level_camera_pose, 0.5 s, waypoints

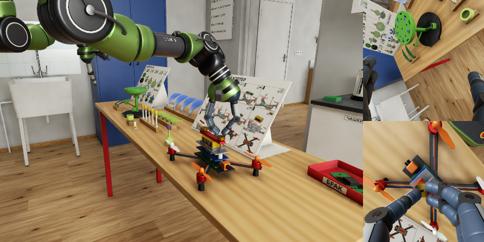R 114 224 685, -4 100 0, -97 -4 25, 5, tips 0 -11 146, 12 11 146, -12 10 147. L -390 83 1196, 21 70 68, -21 72 -66, 126, tips 0 75 145, 12 -74 147, -12 -74 147. Base. Camera 1148, 0 27 96, 100 1 0
R529556421496600500403496525005t500500500i500500500m500500500 L403521549521570568479572434126t500500500i500500500m500500500 B500500500

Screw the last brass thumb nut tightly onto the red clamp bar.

R529558421498600499414498449005m500501500
